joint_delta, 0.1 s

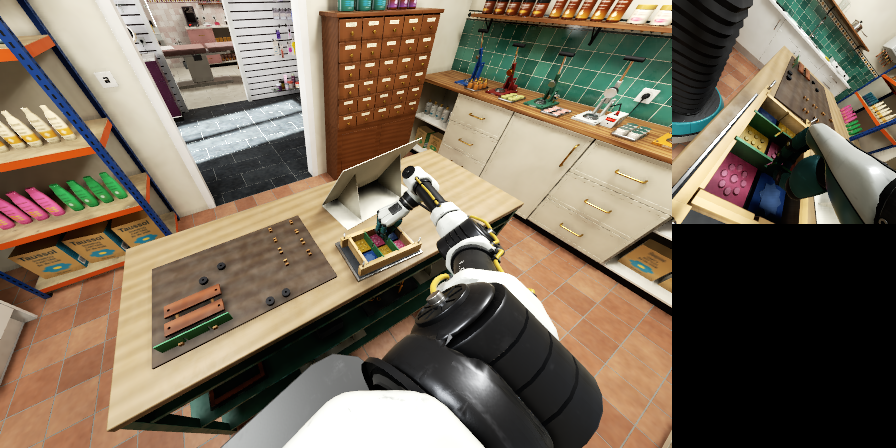R joints 19 56 54 93 -93 -103, 363 -556 57, 10 5 -99, 30 95 8, 0, tips 16 38 124, 24 52 125, 7 53 125, -10 43 56, -22 41 51. Torso joints 429. Base. Head -40 46. Camera 54 -59 693, 53 -45 -72, -64 -77 0

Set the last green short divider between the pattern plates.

R504495492494500495501t502510497i498494498m499496498r500500500l500500500 B500500500
